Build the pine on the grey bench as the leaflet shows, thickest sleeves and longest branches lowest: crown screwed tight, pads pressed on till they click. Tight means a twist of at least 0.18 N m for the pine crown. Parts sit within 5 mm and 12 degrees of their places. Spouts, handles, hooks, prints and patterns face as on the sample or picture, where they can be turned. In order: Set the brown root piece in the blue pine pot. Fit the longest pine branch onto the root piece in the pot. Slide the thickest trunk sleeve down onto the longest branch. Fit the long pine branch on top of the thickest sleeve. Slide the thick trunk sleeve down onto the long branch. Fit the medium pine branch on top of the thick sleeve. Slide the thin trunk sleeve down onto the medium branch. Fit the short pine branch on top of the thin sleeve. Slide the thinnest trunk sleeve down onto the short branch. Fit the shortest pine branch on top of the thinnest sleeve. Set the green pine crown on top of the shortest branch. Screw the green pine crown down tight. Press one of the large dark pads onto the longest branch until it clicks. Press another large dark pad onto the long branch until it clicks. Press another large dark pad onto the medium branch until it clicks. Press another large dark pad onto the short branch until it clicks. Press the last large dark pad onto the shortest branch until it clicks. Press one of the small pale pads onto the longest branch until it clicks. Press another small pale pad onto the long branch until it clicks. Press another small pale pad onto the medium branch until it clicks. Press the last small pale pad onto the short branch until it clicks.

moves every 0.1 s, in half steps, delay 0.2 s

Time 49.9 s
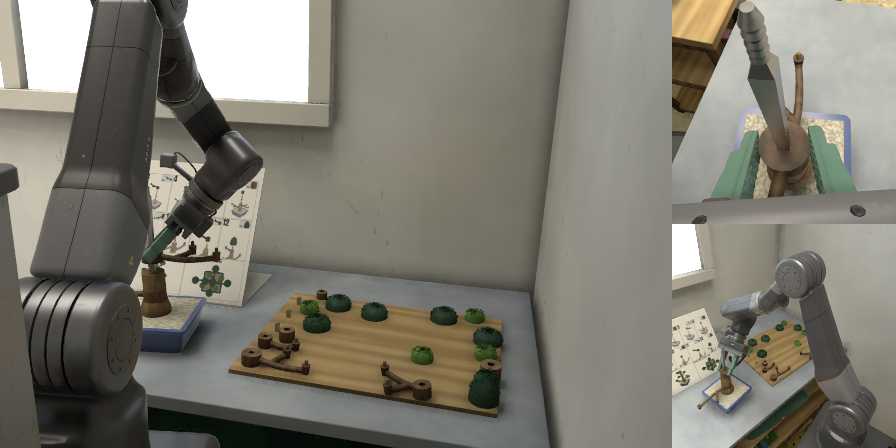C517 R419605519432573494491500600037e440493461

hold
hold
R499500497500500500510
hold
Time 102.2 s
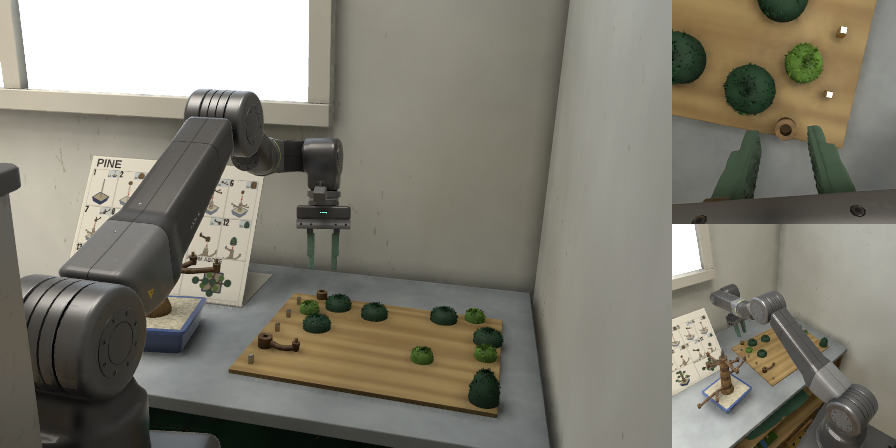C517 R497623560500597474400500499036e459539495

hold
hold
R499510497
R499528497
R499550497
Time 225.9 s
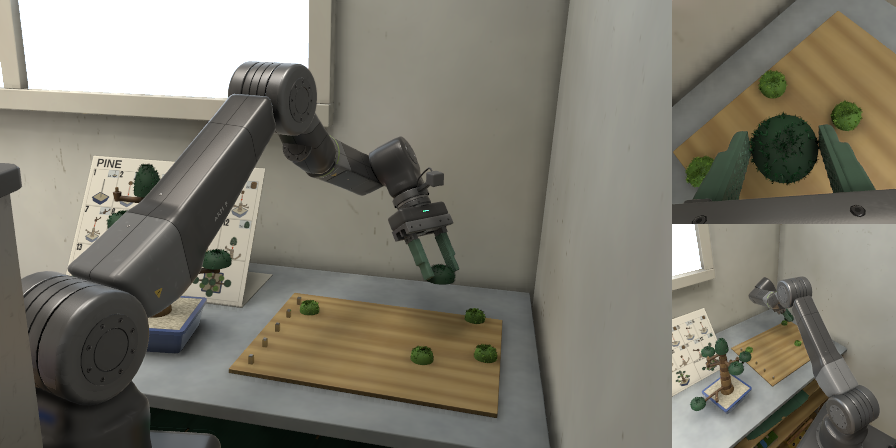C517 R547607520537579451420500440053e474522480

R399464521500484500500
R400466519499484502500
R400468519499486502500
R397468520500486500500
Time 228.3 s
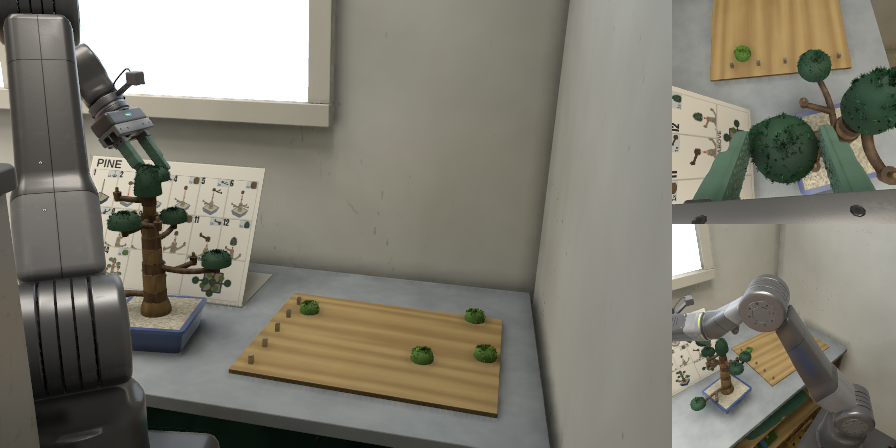C517 R415568538560579484474500403053e403498461

R461486483
R485494491
hold
hold
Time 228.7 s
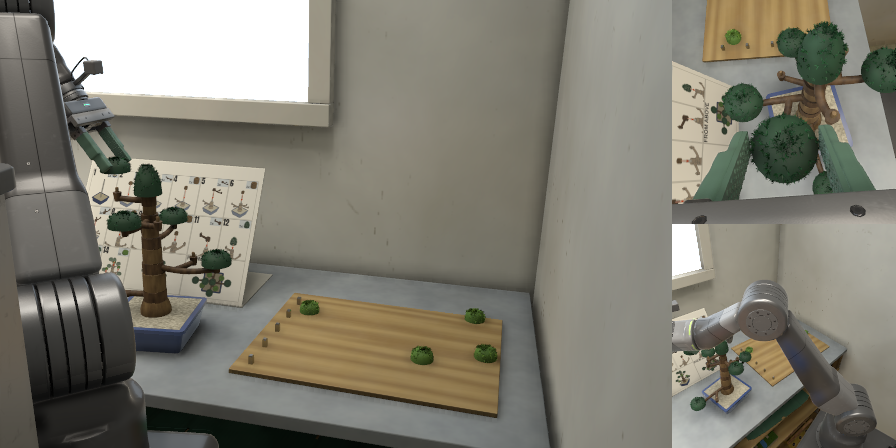C517 R402565534559579485475500403053e399498459

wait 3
R504498498
R505498496
hold
hold
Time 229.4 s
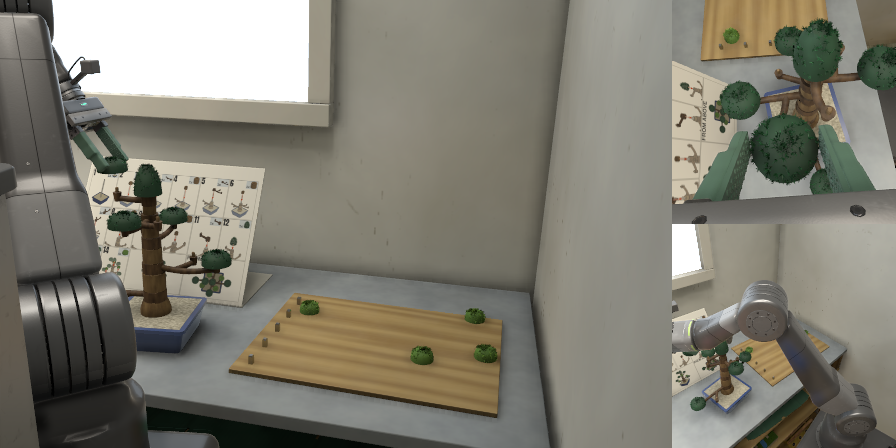C517 R402565534559579485475500403053e399498459

hold
R509500485
R515500467
R522502448
R525506438
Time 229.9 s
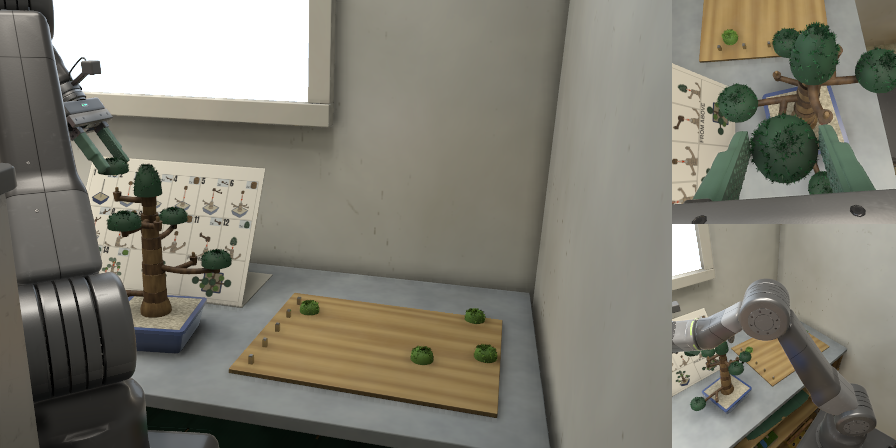C517 R404565530559579485475500403053e401496456

R522512452
R513518475
R505520491
R503516495
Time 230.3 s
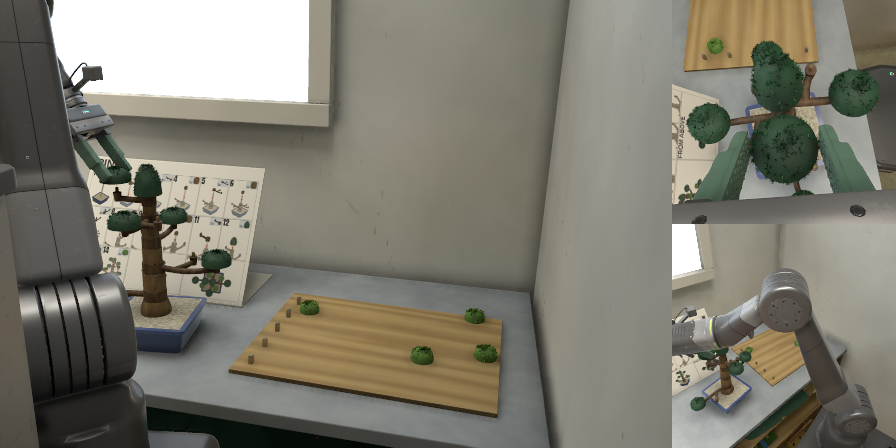C517 R408568521559579485475500403053e404490450

hold
R501502498
hold
hold
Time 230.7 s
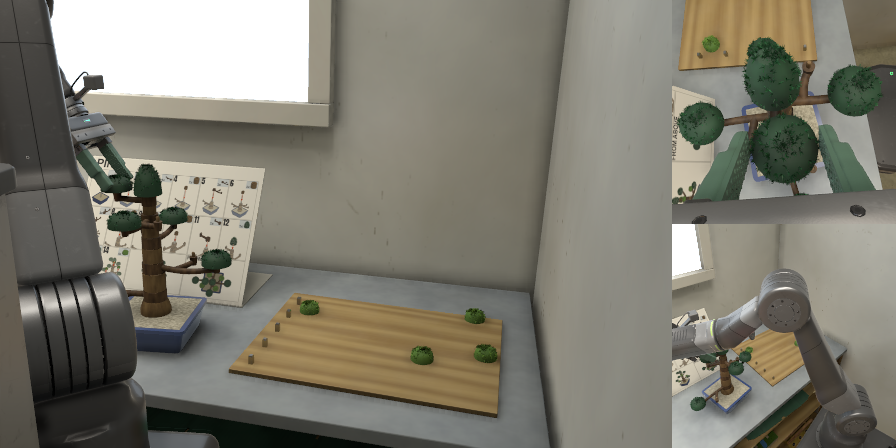C517 R408571521559579484475500403053e404491450

R501508498
R501516498
R501516498
R501522498
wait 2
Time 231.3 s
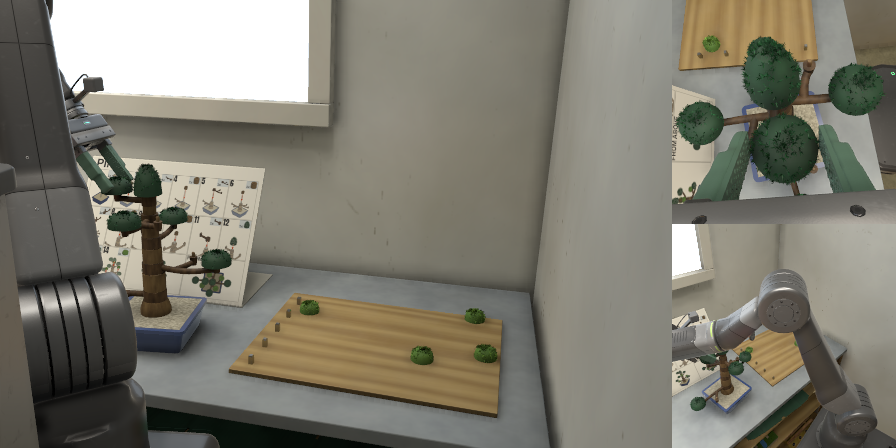C517 R408571521560579485475500403053e403491451

hold
R501506498
R501496498
R501492498
hold
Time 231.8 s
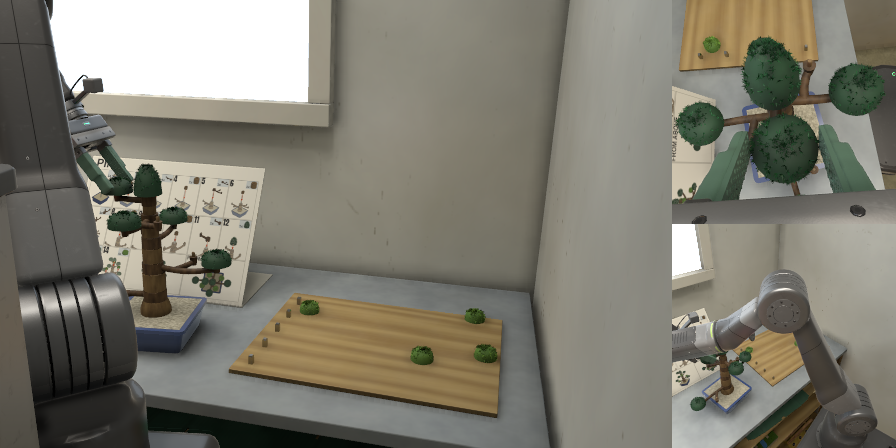C517 R408572521560579485475500403053e403491450

hold
R499494497500500500510
R499496497
hold
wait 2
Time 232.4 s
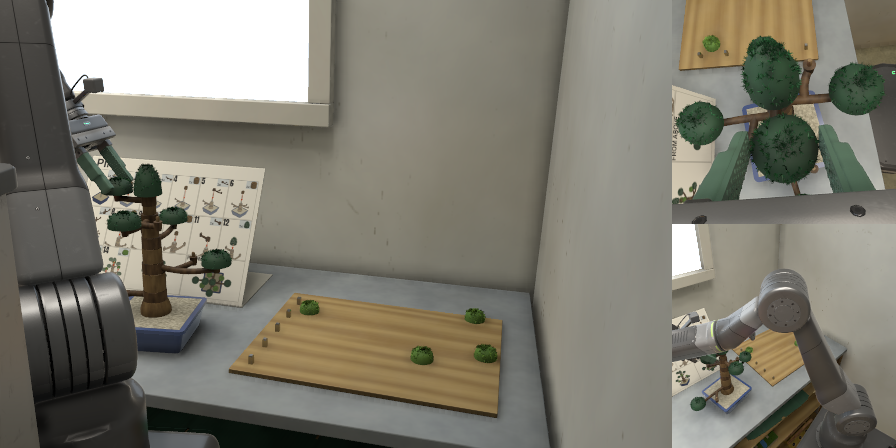C517 R408572521560579485475500403053e403491450

R501500498
hold
hold
hold
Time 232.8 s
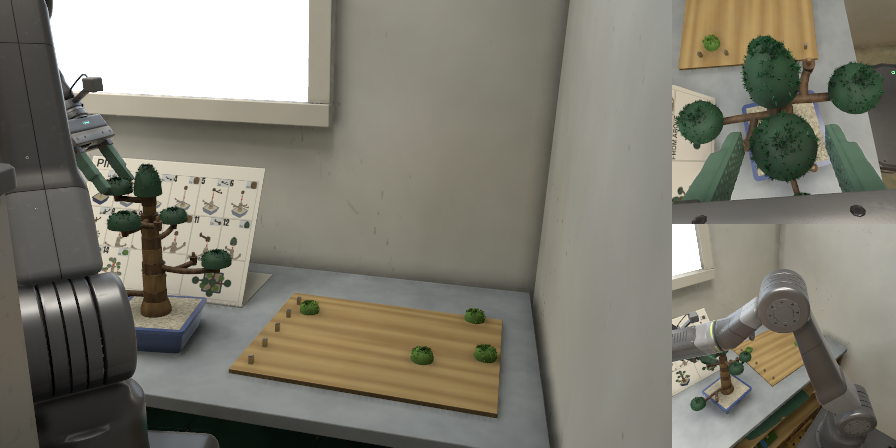C517 R408572521560579485475500403063e403491450

R499484497
R497468501
R501452503
R510442506500500500491
R537442513
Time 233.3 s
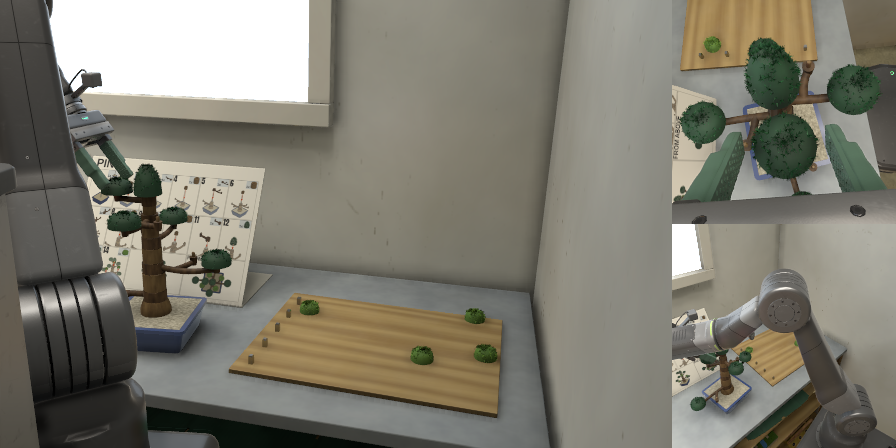C517 R407567521560579485475500403063e404490449

R565448520
R588458525
R598468527500498500500
R602486524
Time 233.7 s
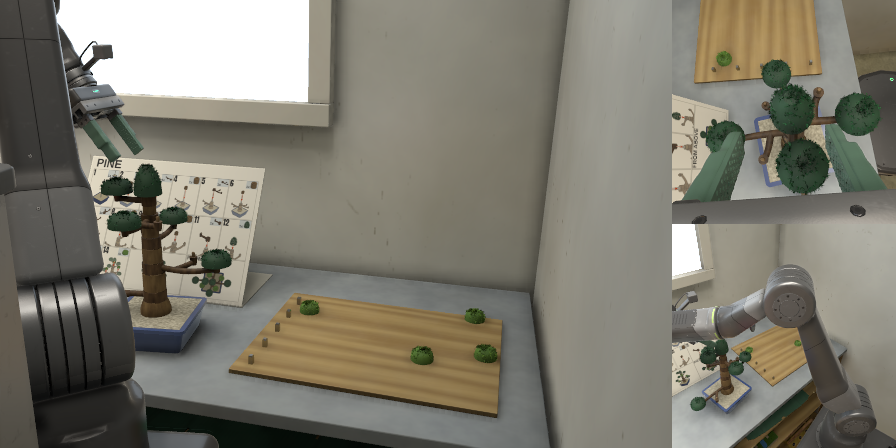C517 R416556525559579485475500403054e410488449

R603502520500496500500
R602522517
R599534513501496498500
R594546510501496498500
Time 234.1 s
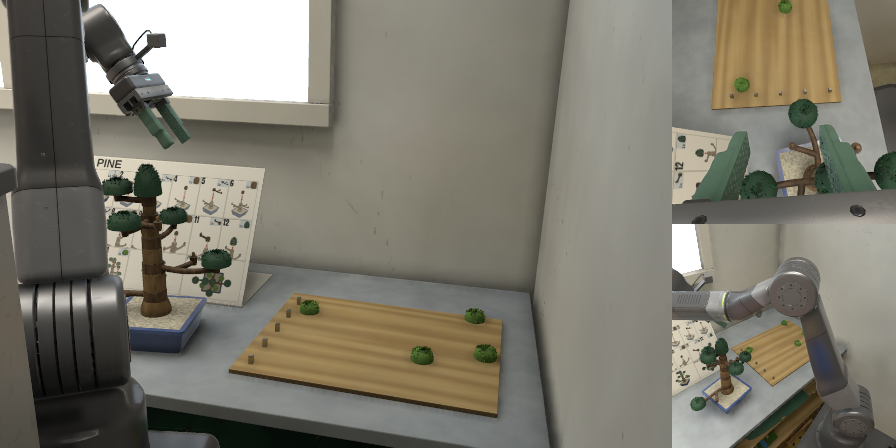C517 R438554530559579485477499403054e418488451

R590554505
R588560504501496498500
R584566504
R577570504500496500500
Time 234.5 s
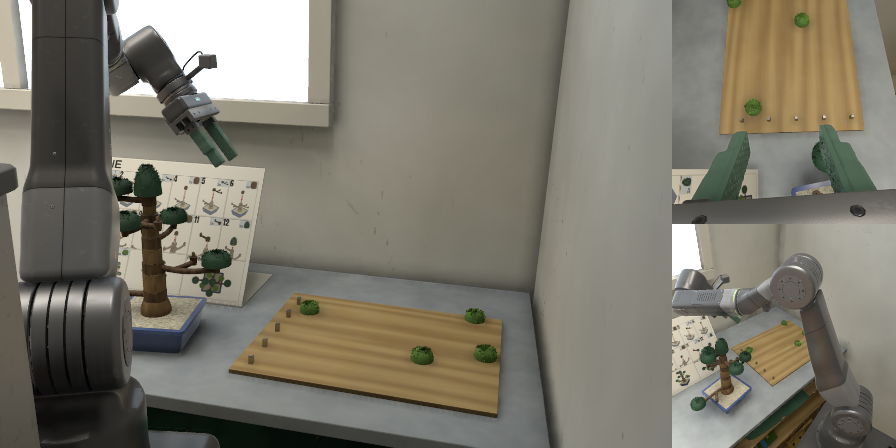C517 R459565533560579487479500402054e425489455

R573574507
R569578509502496501500
R564582510
R557584513501496498500
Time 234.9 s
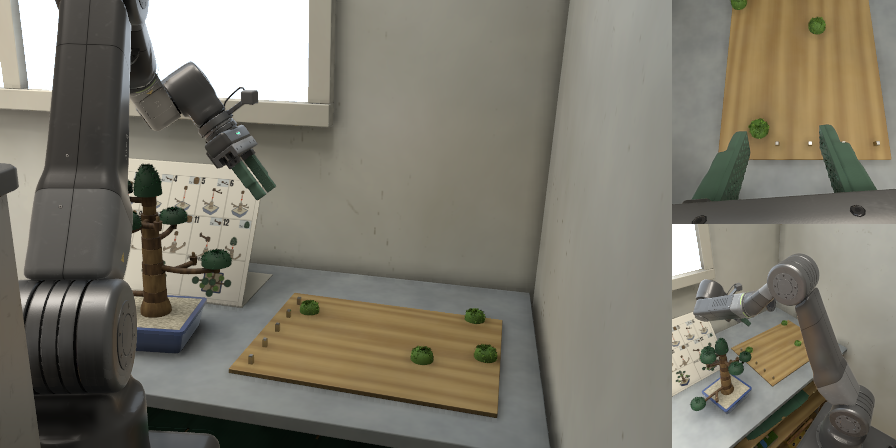C517 R475581534560579488481499402054e432493462

R550590518
R541594520500496500500
R535594523
R526590523
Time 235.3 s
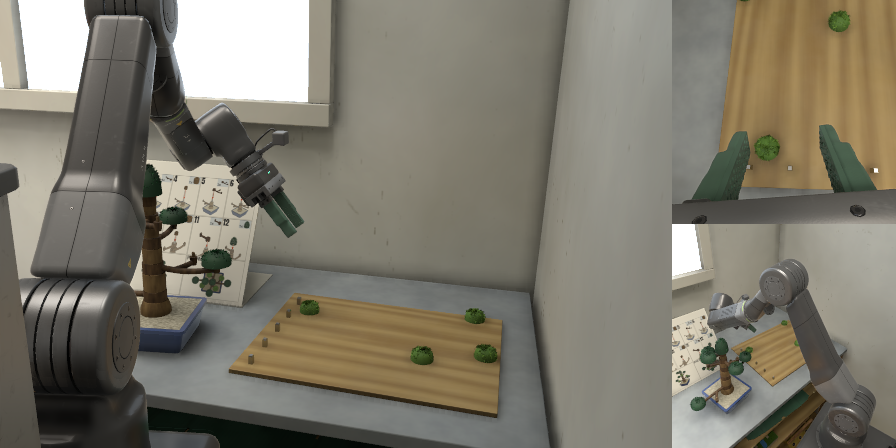C517 R487600538561579489483499401054e437502473

R519584523503498499500
R510562518
R504540512500498500500
R502518504
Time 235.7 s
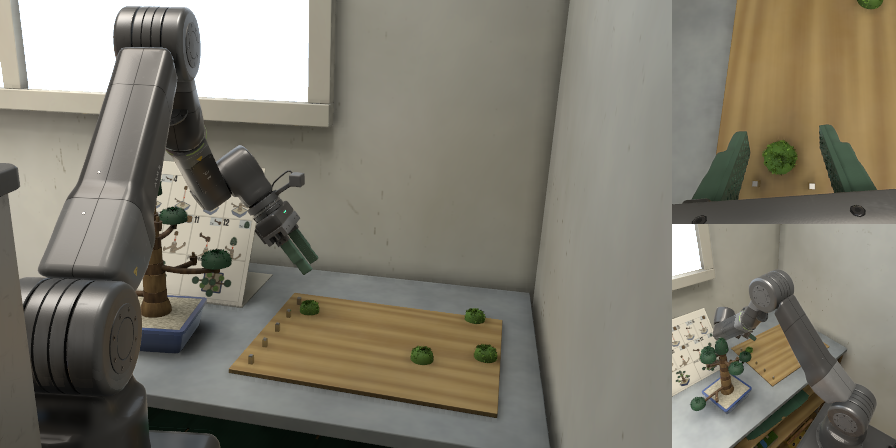C517 R493619543561579491485500401054e440513483

R500504500
hold
hold
hold
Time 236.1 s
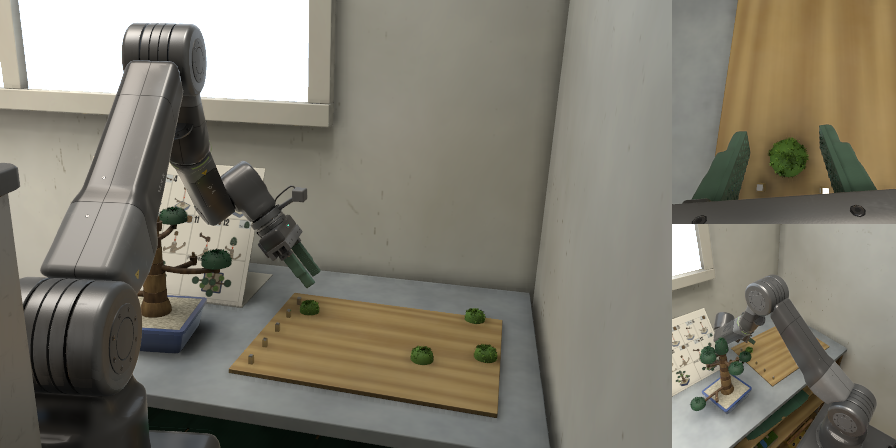C517 R493623544561579491485500401054e440515484

hold
R498498499
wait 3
R497512498
R497530498
R497550498
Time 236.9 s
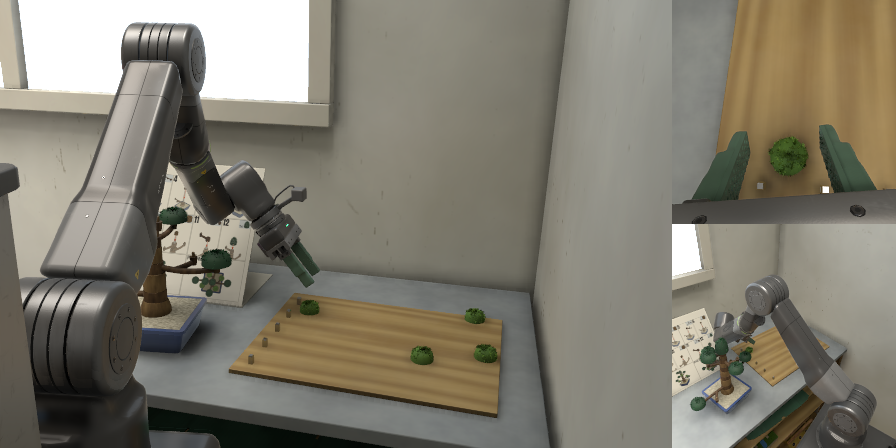C517 R493624544561579491485500401054e440515485

R499562497
R499556497
R499538497
R499516497
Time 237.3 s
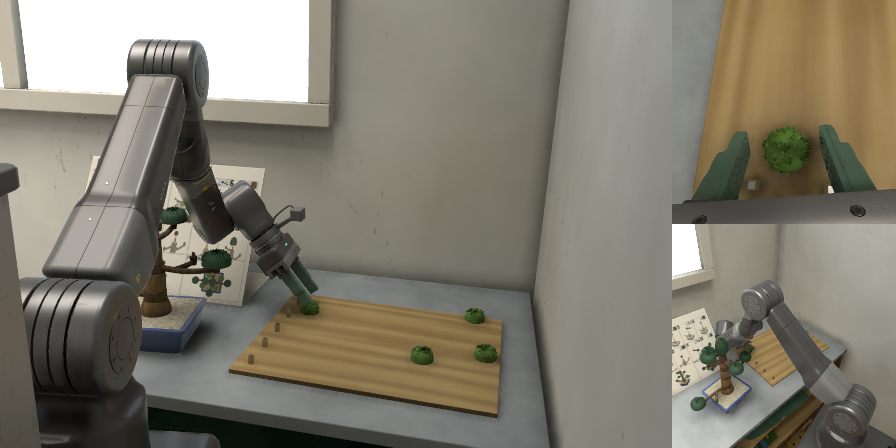C517 R492636544561579490485499401054e441522490

hold
hold
R501498498500500500477
hold
hold
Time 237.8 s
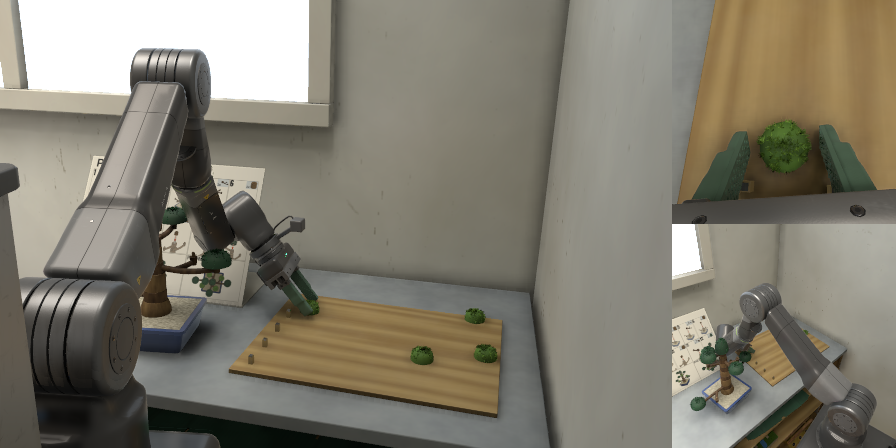C517 R492638544561579491485499401054e441524491

hold
R498498499
hold
hold
hold
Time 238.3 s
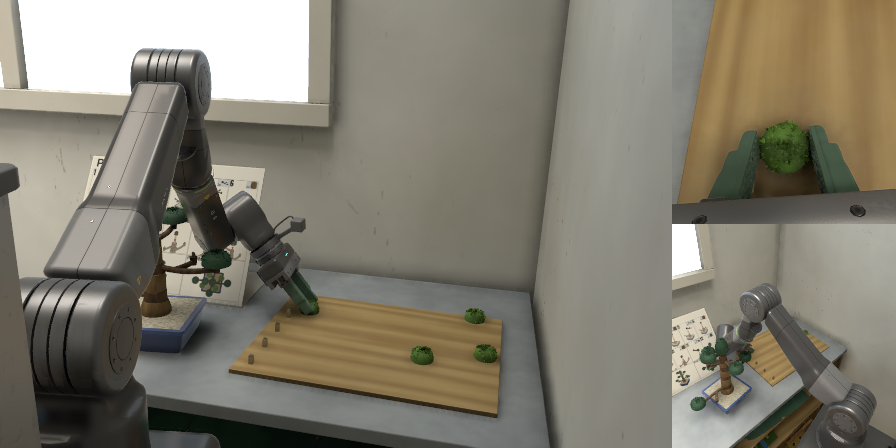C517 R492638544561579491485499401039e441524491

R501486498
R501470498
R499448497
R497432498
R493412500
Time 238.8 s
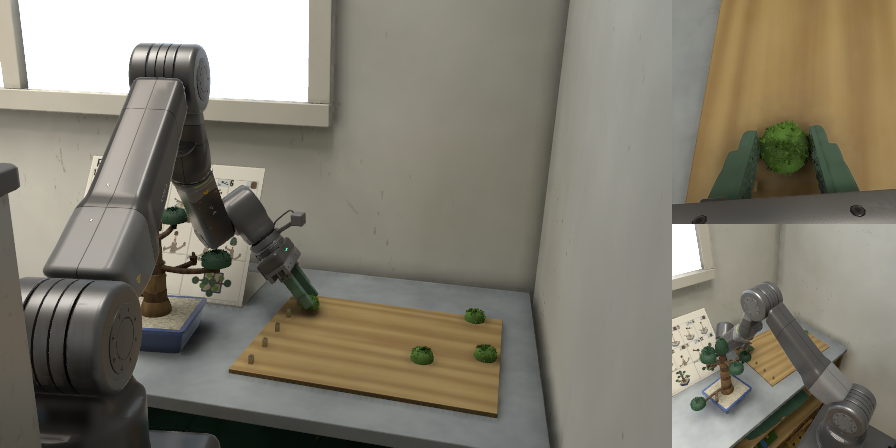C517 R492632544561579491486500401039e441520488

R487398502
R476394502
R466398503
R452404506
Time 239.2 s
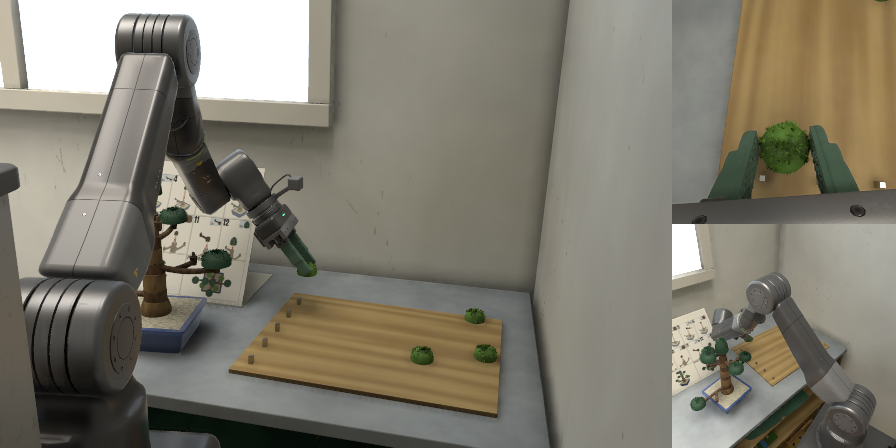C517 R490612545561579491486500401039e438509480

R439412508500498500500
R426426511
R413440513500496500500
R403454514500494500500
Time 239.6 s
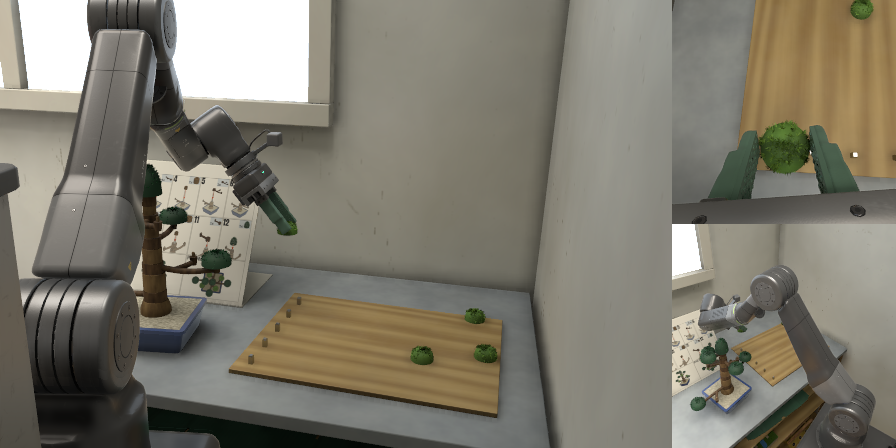C517 R477593547561579492487500401039e431502473

R399464512500494500500
R398470506500494500500
R397476504500494500500
R396480498500494500500
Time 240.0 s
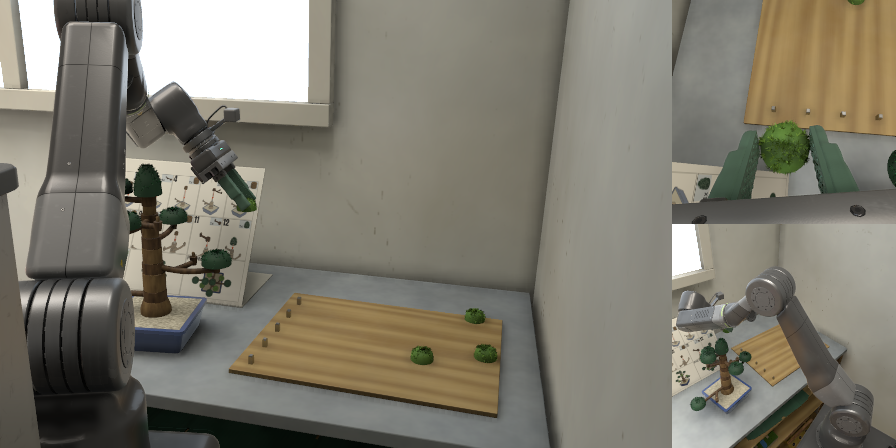C517 R455585550561579494491500400039e421500470

R395486493500494500500
R394490485500494500500
R395496481500496500500
R398502476499496502500
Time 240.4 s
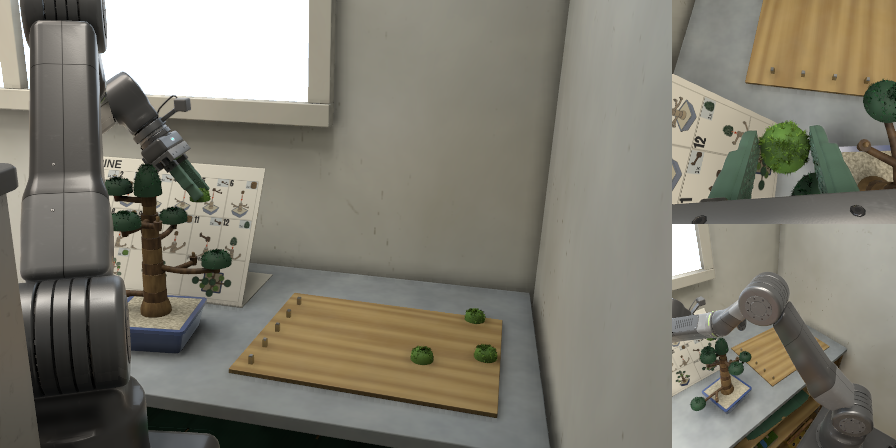C517 R433582549562578497496500400039e410500467

R402508469501494503500
R416520454502494501500
R432534443500494500500
R455548431499494502500
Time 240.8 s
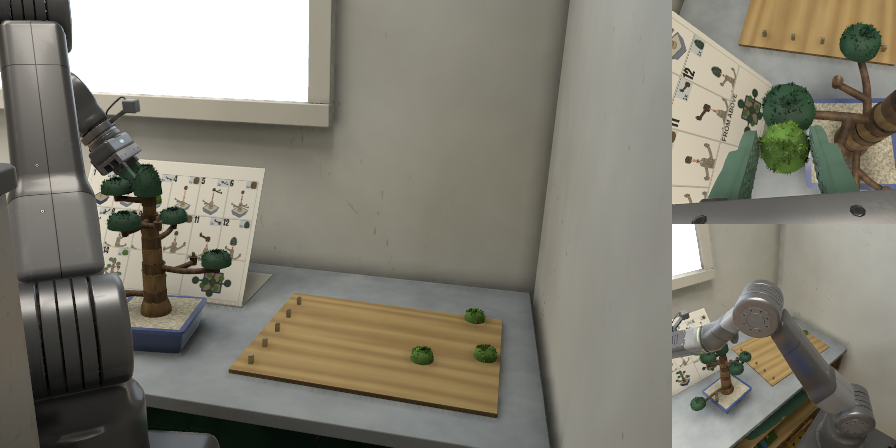C517 R411584542562579500500500400039e401500463

R476560423499494502500
R498564417500496500500
R512566418500496500500
R520564424499496502500
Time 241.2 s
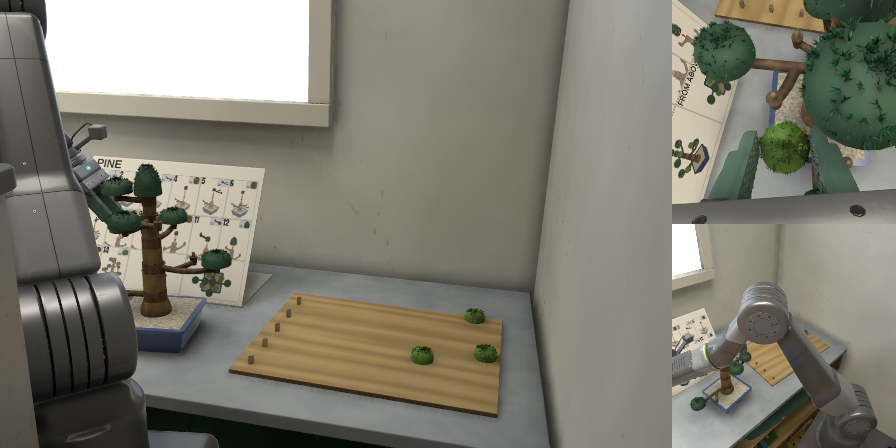C517 R405596527562578503504500400039e397497456

R525558431499496502500
R522544448
R515528467
R509512485
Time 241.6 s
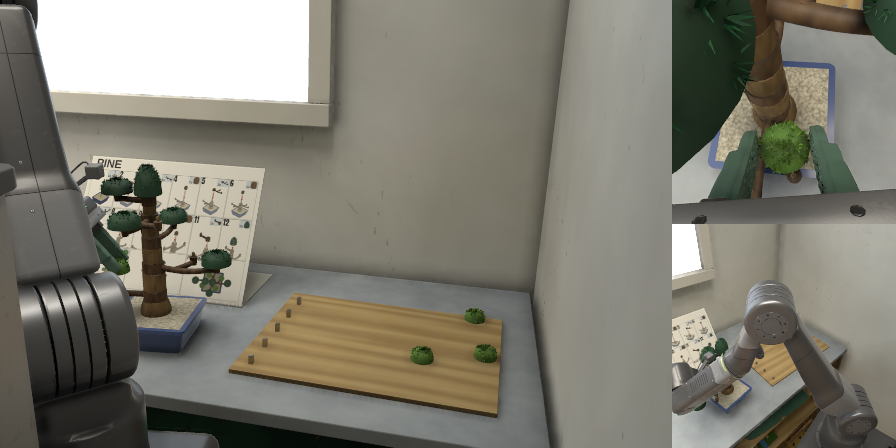C517 R409609513562579504507500400039e396495453

R504502493
hold
hold
hold
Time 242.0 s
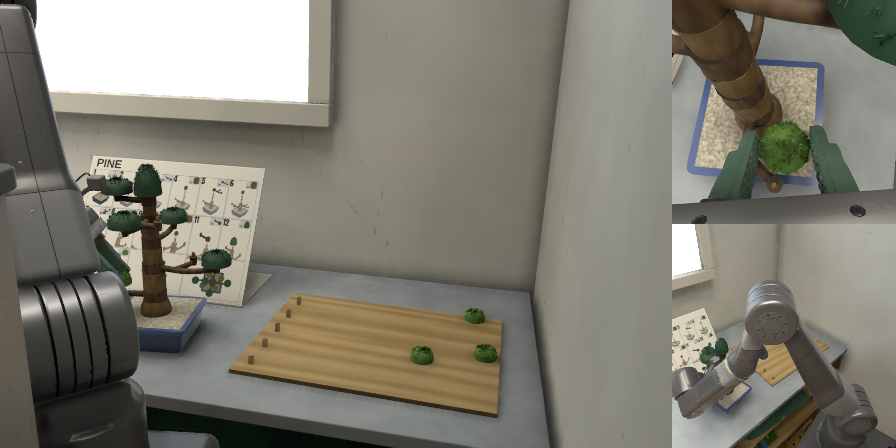C517 R410610511561579504507500400039e396495453

hold
R503500499
hold
hold
R504498498
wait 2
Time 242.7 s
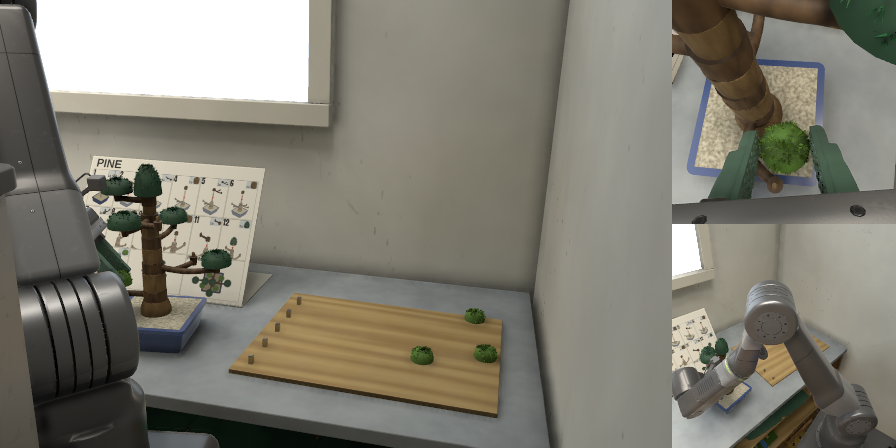C517 R410611511561579504507500400039e396495453

R492500502
R480500506
R469504509
R464510509
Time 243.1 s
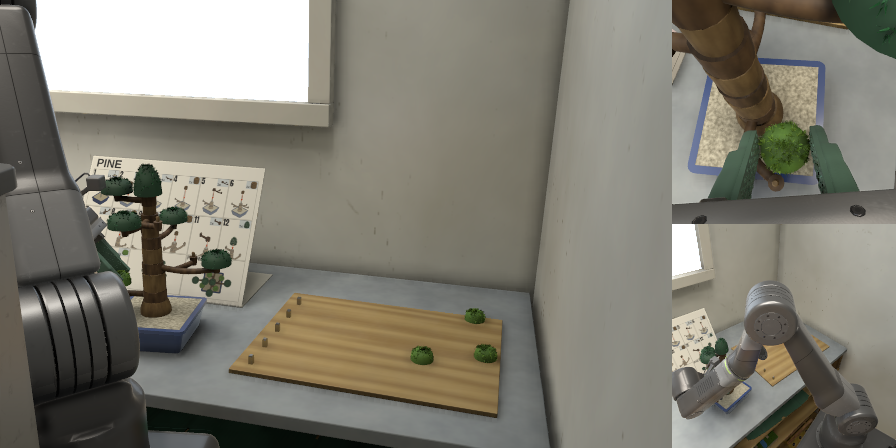C517 R408611511562579504506500400039e395496453

R475514506
R492516502
R500516500
R501512498
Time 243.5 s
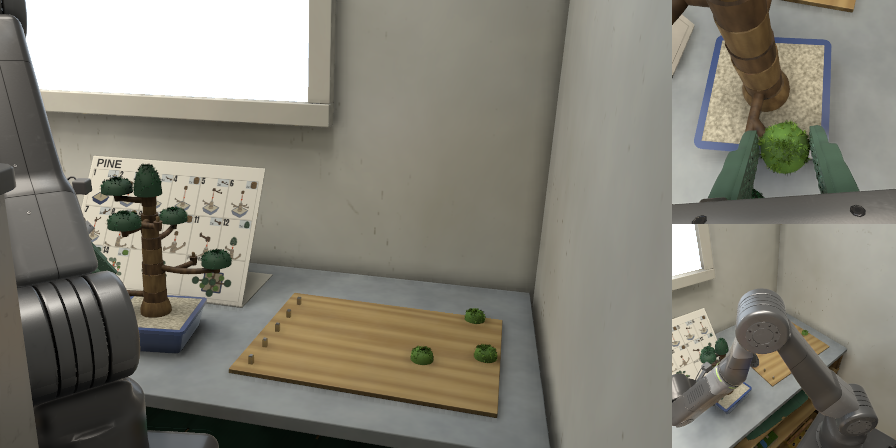C517 R403614513562579504506500400039e391499455

R501506498
hold
R504500498
hold
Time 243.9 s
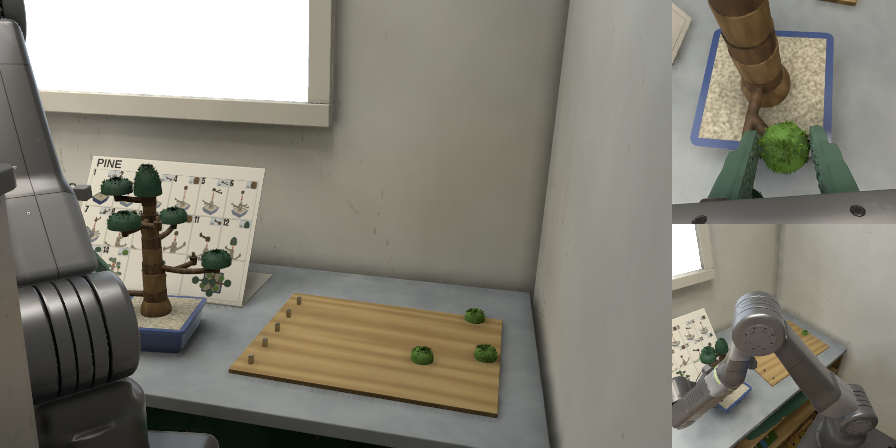C517 R403616513562579504506500400039e391500456

hold
R501508498
R501516498
R501520498
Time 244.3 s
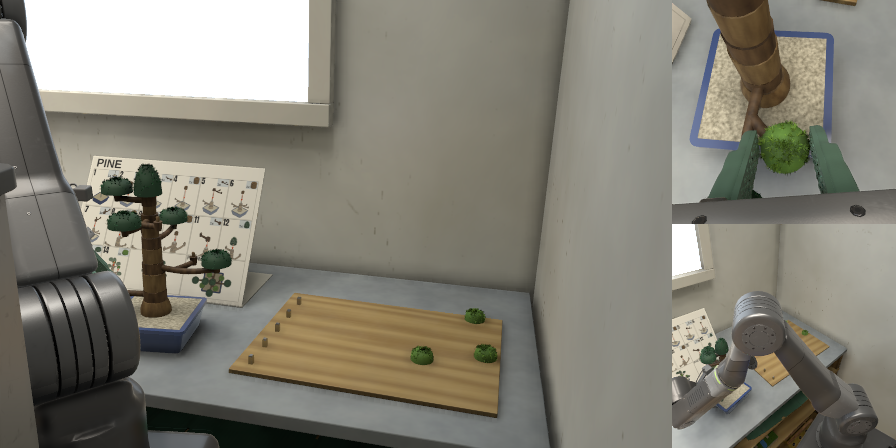C517 R403616513562579504507500400039e390500457

R501524498
hold
hold
hold
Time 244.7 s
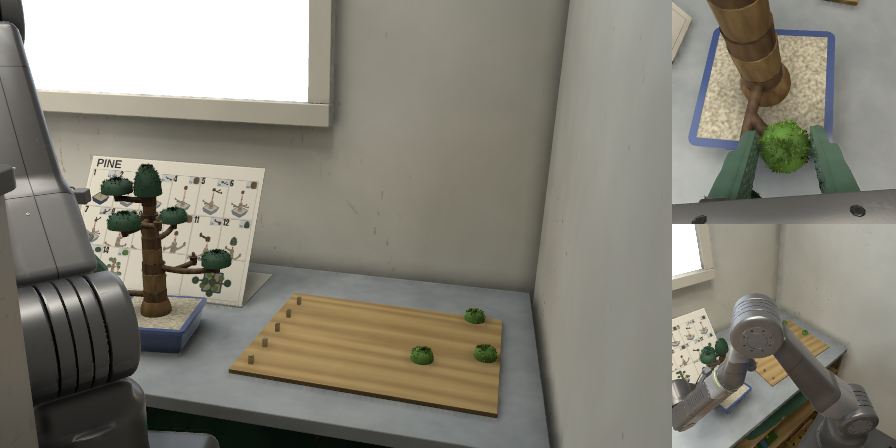C517 R403617513563578505507500400039e390501457

R502506497
R502494497
R502492497
hold
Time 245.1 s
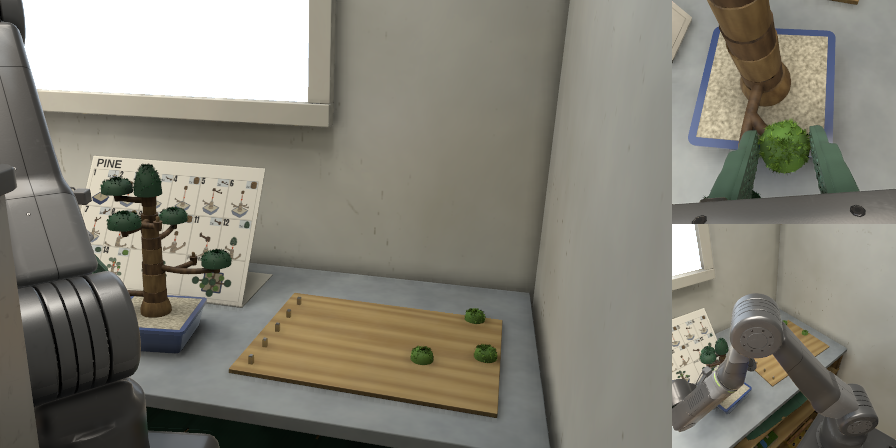C517 R403617513562578504507500400039e390501457

hold
R501494498500502500510
R501496498
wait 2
R502498497
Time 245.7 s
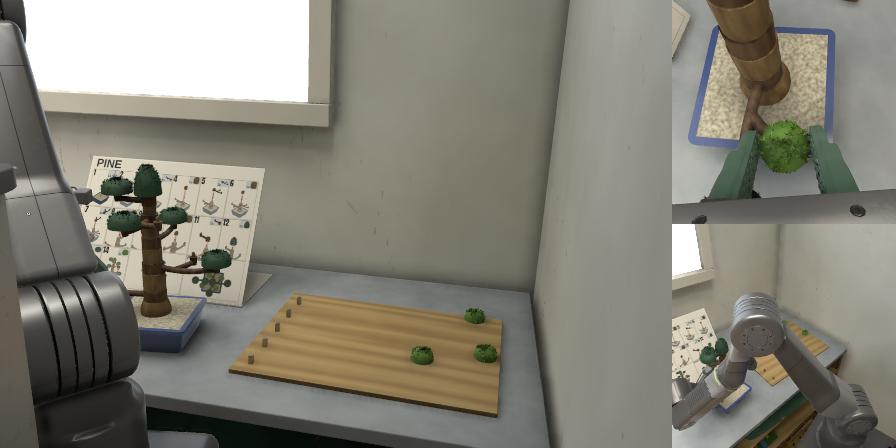C517 R403617513561579504507500400039e390501457

hold
hold
hold
R498484499
